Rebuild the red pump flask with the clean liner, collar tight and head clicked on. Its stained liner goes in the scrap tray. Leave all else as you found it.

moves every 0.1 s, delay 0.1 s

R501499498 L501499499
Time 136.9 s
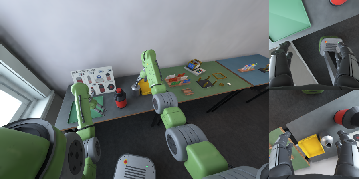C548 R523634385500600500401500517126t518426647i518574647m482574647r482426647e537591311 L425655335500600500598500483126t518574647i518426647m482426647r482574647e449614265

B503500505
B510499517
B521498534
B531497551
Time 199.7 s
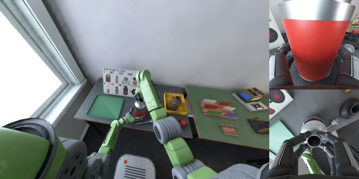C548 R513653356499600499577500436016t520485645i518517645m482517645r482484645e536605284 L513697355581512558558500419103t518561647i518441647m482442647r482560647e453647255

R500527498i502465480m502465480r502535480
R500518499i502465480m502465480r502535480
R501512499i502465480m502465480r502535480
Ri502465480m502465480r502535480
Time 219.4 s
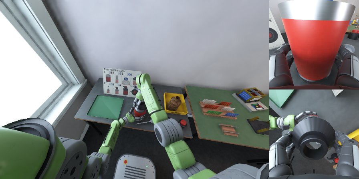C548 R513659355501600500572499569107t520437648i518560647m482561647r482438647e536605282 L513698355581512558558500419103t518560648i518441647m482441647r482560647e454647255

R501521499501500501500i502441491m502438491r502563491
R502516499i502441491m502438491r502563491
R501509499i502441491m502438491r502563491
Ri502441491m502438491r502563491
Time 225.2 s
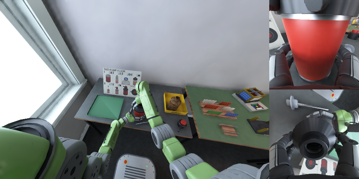C548 R513673356500600500401500489108t519437648i518561647m482562647r482438647e536625283 L513698356581512558558500419103t518560648i518441647m482441647r482560647e454647256

R502500500501555501500i504440491m504437490r504564490
R502500500501556501500i504440491m504437490r504564490
R502500499500556501500i504440491m504437490r504564490
R502500499500555500500i504440491m504437490r504564490
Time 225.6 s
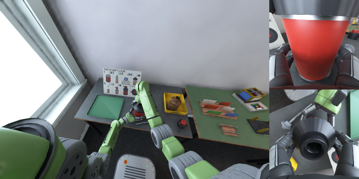C548 R513673356500600500416499554108t519437648i518561647m482562647r482438647e536626283 L513698356581512558558500419103t518560648i518441647m482441647r482560647e454647256

R502500499500555500500i504440491m504437490r504564490
R502500499500555500500i504440491m504437490r504564490
R502500499501552501500i504440491m504437490r504564490
R501500499501545500500i504440491m504437490r504564490
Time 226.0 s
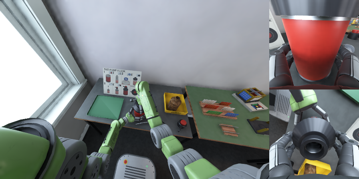C548 R513673356500600500478500598108t519437648i518560647m482562647r482438647e536628284 L513698355581512558558500419103t518560648i518441647m482441647r482560647e453647255

R501500499500536500500i504440491m504437490r504564490
R501500499500526500500i504440491m504437490r504564490
R501499499500516500500i504440491m504437490r504564490
R501499499500507500500i504441491m504437490r504564490
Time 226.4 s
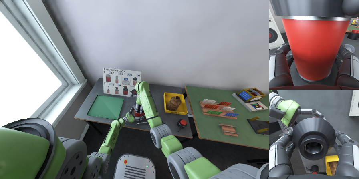C548 R513673356499600500531500595108t519437648i518560647m482562647r482438647e536629284 L513698355581512558558500419103t518560648i518441647m482441647r482560647e453647255

Ri504440491m504437490r504564490
Ri504440491m504437490r504564490
Ri504441491m504437490r504564490
R501500499t498520502i502469501m502467501r502534501
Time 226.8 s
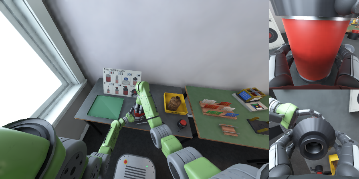C548 R513673356499600500537500593108t519437648i518560647m482562647r482438647e536629284 L513698356581512558558500419103t518560648i518441647m482441647r482560647e453647255

Rt500499500i500500501m500500501r500500501
Ri500501500m500501500r500499500
Rt500499500i500501500m500501500r500499500
Rt500499500i500501500m500501500r500499500
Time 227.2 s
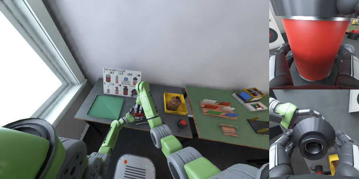C548 R514673356500600500536500593112t519434647i518562647m482564647r482435647e536629284 L513698356581512558558500419103t518560648i518441647m482441647r482560647e453647255

Rt500498500i500502500m500502500r500499500
Rt499494500i500508500m500507500r500493500
R500499499t499494500
R500499499500497500500t499497500m500504500r500496500
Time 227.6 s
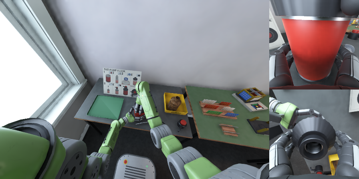C548 R514674356500600500537500593119t519431647i518566647m482567647r482433647e536629284 L513698356581512558558500419103t518560648i518441647m482441647r482560647e453647255

R500499499501492500500
R500499499501482500500t500502500r500501500
R500499498500471500500
R500499499500460500500
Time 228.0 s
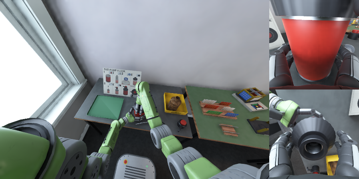C548 R514674356500600501525499597126t518428647i518571647m482571647r482429647e536629283 L513698355581512558558500419103t518560648i518441647m482441647r482560647e453647255

R500499499500452500500
R501499499500447500500
R501499499501445500500
R501499499501445500500
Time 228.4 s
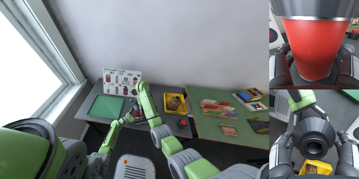C548 R513674356499600500462500593126t518429647i518571647m482571647r482429647e536628283 L513698355581512558558500419103t518560648i518441647m482441647r482560647e453647255

R500500498500445500500
R500500499500445499500
R500499499501444499500
R500499499501444500500
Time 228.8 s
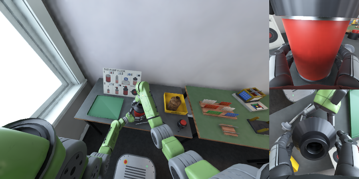C548 R513674356499600500408499540126t518429647i518571647m482571647r482429647e536626283 L513698356581512558558500419103t518560648i518441647m482441647r482560647e453647255

R500499498500445500500e501492499 Le500501501
R501499499500445500500
R501499499500445500500
R500499499501445500500
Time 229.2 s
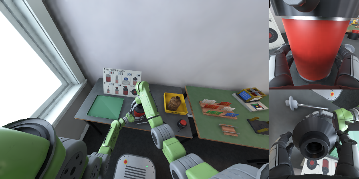C548 R513673356499600500407500463126t518429647i518571647m482571647r482429647e536624283 L513697355581512558558500419103t518560648i518441647m482441647r482560647e453647255

R500499499501445500500
R500500499501445499500
R501499499500445499500 Lt500459498i499563487m499560488r499440489
R500499499500449500500
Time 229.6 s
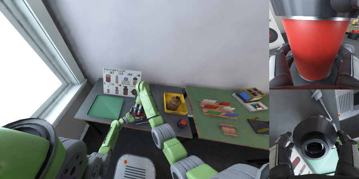C548 R513673356499600500460500408126t518429647i518571647m482571647r482429647e536622282 L513697356581512558558500419103t518560648i518441647m482441647r482560647e453647255

R501499499500454500500
R501500499501463500500
R500499499501475500500
R500499499500486500500
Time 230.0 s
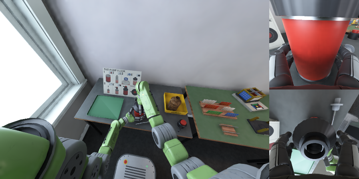C548 R514674356500600500524500403126t518429647i518571647m482571647r482429647e536620282 L513697355581512558558500419103t518560648i518441647m482441647r482560647e453647255

R500499498500494500500
hold
hold
hold
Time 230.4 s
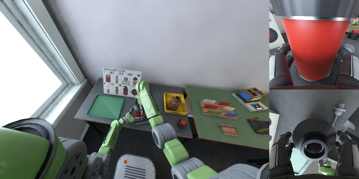C548 R513673356500600500536501407126t518429647i518571647m482571647r482429647e536619282 L513697356581512558558500419103t518560648i518441647m482441647r482560647e453647255

Rt500505500i500496500m500495500r500505500
Rt500510500i500490500m500489500r500511500
Rt500511500i500490500m500489500r500511500
Rt500509499i500490499r500510499
Rt500504501i500492502m500489502r500510502
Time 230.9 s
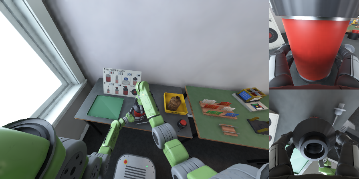C548 R513674356500600500536501407112t518436647i518564647m482565646r482436647e536619282 L513697356581512558558500419103t518560648i518441647m482441647r482560647e453647255

Rt500519504i500467503m500465503r500534503
Rt500535502i500445497m500442496r500556496
Rt500541499i500438492m500436491r500563491
R501500500500503500500m500437491
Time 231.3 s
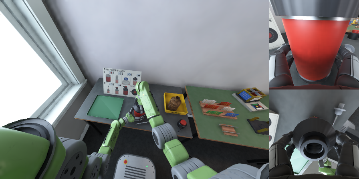C548 R513673356500600501536501407108t519438648i518562648m482563647r482438647e536620282 L513697356581512558558500419103t518560648i518441647m482441647r482560647e453647255

R501500500500509500500
R501500500500519500500
R501500499500530500500
R501500500500541501500
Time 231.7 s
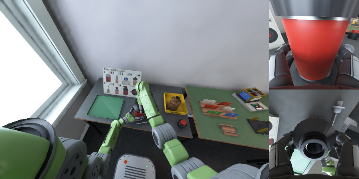C548 R513673356500600501518501402107t519439648i518562648m482562647r482439647e536620282 L513697356581512558558500419103t518560648i518441647m482441647r482560647e453647256

R501500500500549501500
R501500500499554501500
R501500500499556500500
R501500499500556500500
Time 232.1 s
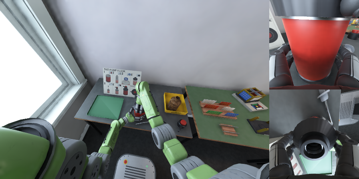C548 R513674356499600501461500408107t519439648i518562647m482562647r482439647e536622282 L513697356581512558558500419103t518560648i518441647m482441647r482560647e453647256

R500500499500556500500
R501500500500556501500
R501500500500556501500
R501500500500556501500 Li499562487m499560488r499440489
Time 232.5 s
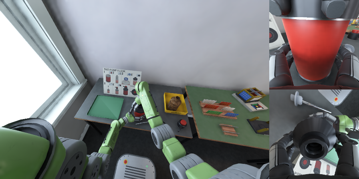C548 R513674356500600500407500463107t519439648i518562648m482562647r482439647e536624283 L513697356581512558558500419103t518560648i518441647m482441647r482560647e453647255

R501500500500556501500
R501500500500556501500
R501500500500556501500 Li499563487m499560488r499440489
R502500500501556501500 Li499563488m499560489r499440490
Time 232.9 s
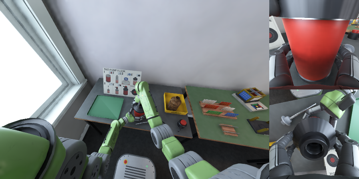C548 R513674356500600500408500540107t520439648i518562648m482562647r482439647e536626283 L513697356581512558558500419103t518560648i518441647m482441647r482560647e454647256

R502500500501556501500 Li499562488m499560489r499440490
R502500499501556501500 Li499562487m499560488r499440489
R502500499501556501500i501439492m501437491r501562491 Li499563487m499560488r499440489
R502500499501553501500i501439492m501437491r501562491
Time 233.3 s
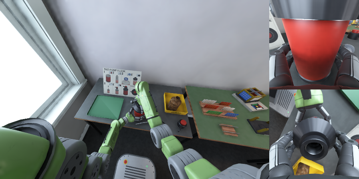C548 R513674356500600500472500596107t520439648i518562648m482562647r482439647e536628284 L513697356581512558558500419103t518560648i518441647m482441647r482560647e454647255

R501500499501548501500i501439492m501437491r501562491
R501500500501542500500t499540499i501439492m501438491r501563491 Li499562488m499559489r499440490
R504501500501532499500i501440492m501439491r501563491
R505501500501522499500i501441492m501441491r501563491 Lt500464499i500559488m500561489r500441490
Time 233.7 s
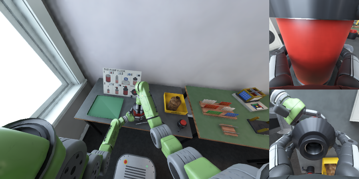C548 R512674355498600499522501598108t519437647i518561648m482560648r482437647e535629284 L514697356584512553554500416098t518557647i518443648m482442647r482557646e454647258

Ri502442492m501441491r501564490
Rt500542499i500440491m500439490r500564491
hold
hold
R503502499502507498500t500522503i500469501m500468501r500534502 Lt500464499i500556489m500558489r500444490
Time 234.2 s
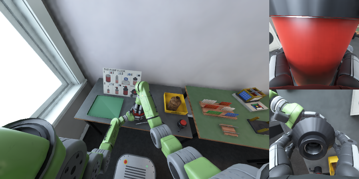C548 R512674355498600499533502594108t519436647i518560648m482560648r482437647e536629284 L515697356585512552552500415097t518558647i518445647m482444647r482555647e454647259

R500502498501504498500t499500500i500501500m500501500r500501500
R498501497501501498500t500499500m500501500r500499500 Li500555490m500556490r500445491
R497501496501500499500t500499500i500502500m500502500 Lt500465500i500554490r500446491
R497500496501500499500i500502500m500503500r500500501 Lt500466500i500553491m500555491
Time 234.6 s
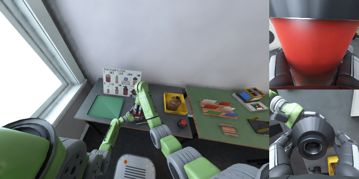C548 R511674354499600499530501595113t519432646i518561648m482560648r482434646e535629283 L514697356583512554555500416097t518558647i518446647m482444647r482555647e454647258

R497500497501500500500t500500501i500502500m500503500r500499501 Li500552491m500554491r500447492
Rt500493500i500509500m500509500r500493501
R499499499500500500500i500510499m500509499r500492500 Lt500467500i500551492m500553492r500448492
R500496499t500496500r500495500 Lt500468500m500552492r500449492
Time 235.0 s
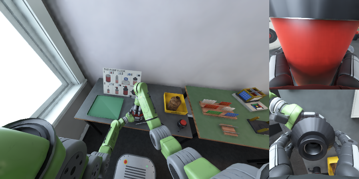C548 R510674354499600501529500596119t519430647i518566648m482565648r482430647e535629282 L513697356581511557558500418097t518558647i518445647m482444647r482555647e453647256

R501491499i500502499m500503499r500500499 Li500550493r500450493
R501477499r500502500 Lt500469501m500551493
R502464499t500501500
R505467498500499500500 Li500548493m500550493r500451494
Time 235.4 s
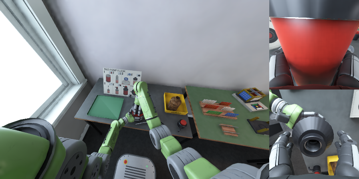C548 R510670354499600500529500596126t519426647i518572647m482572647r482427647e535628283 L513697355581511558558500419097t518558647i518445647m482444647r482555647e454647255

R510480495500497500500m500501500
R522492490500495500500e510495490 Le500501501
R535498485500493500500e517496482 Lt500470501i500547494m500549494r500452494e500502500
R546506480499490499500e522499475 Le500502500
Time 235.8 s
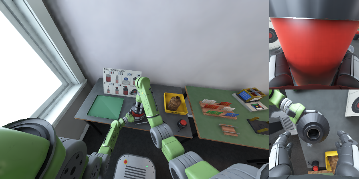C548 R514660352499600501526499597126t519427647i518572647m482573647r482427647e536625282 L513697355581511558558500419097t518559647i518445647m482444647r482555647e454647255

R552512478499489499500e523501472 Le500501499
R553520478499488499500e522507471 Lt500471501m500548494r500453494
R550526479500488500500e519512473
R544535482500488500500
